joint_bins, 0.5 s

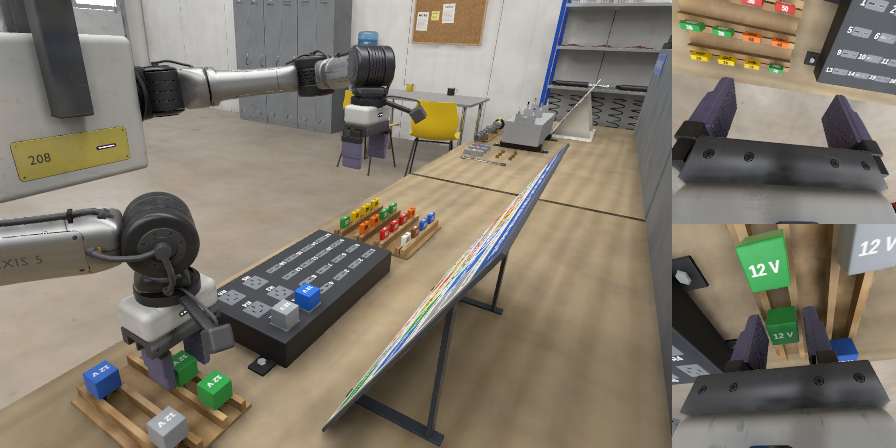R joints 80 33 -86 91 82 -89 58, 564 -156 44, 0 0 -100, 0 -100 0, 40. L joints 99 57 -89 97 96 -98 41, 532 342 193, 0 0 -100, 0 -100 0, 94. Torso joints 277. Base. Camera 928 -386 409, -49 77 -41, 84 55 3

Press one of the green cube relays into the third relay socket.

127 128 128 128 127 129 127 0 128 128 128 128 128 128 128 255 128 128 128 128
